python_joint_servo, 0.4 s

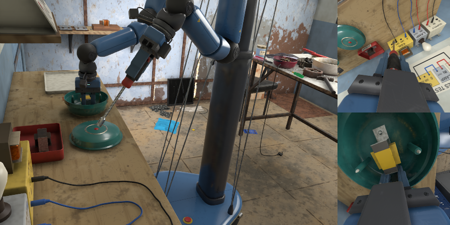R joints -23 22 54 0 -76 120, 517 -33 836, 1 0 -100, -99 13 -1, 24. L joints 28 -8 134 8 -89 120, 450 375 1107, 59 16 -79, 42 78 47, 33. Torso joints 828. Base. Camera 665 1119 1350, -37 -83 -41, -93 37 8
right.servo_j([-0.396, 0.389, 0.944, -0.002, -1.327, 2.101])
right.gripper.move(0.024)
left.servo_j([0.481, -0.133, 2.331, 0.132, -1.551, 2.093])
left.gripper.move(0.033)
torso.move(0.828)
base.move(0.000, 0.000, 0.000)

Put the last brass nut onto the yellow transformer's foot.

right.servo_j([-0.367, 0.298, 1.255, 0.001, -1.556, 1.447])
left.servo_j([0.480, -0.133, 2.331, 0.132, -1.549, 2.094])
left.gripper.move(0.000)
